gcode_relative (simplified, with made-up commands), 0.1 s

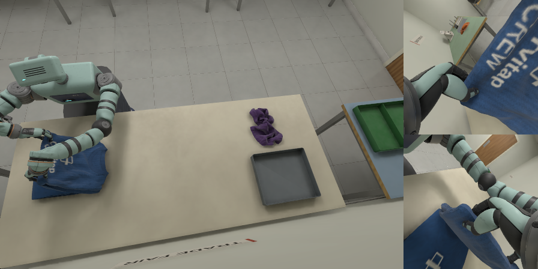R 447 -50 252, 12 7 -99, -5 100 7, 2, tips 16 35 102, 19 50 105, 5 49 105. L 635 -43 251, 17 0 -99, -3 100 0, 5, tips 13 -32 103, 17 -49 105, 4 -50 105. Base. Camera 921 572 1202, -38 12 -92, 16 98 6

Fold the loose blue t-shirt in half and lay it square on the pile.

T1 G91 G1 X0.1 Y-7.8 Z-4.7 A0.4 B0.2 C0.0 S0.0
T2 G91 G1 X0.1 Y-7.6 Z-5.0 A0.0 B-0.1 C0.0 S0.0
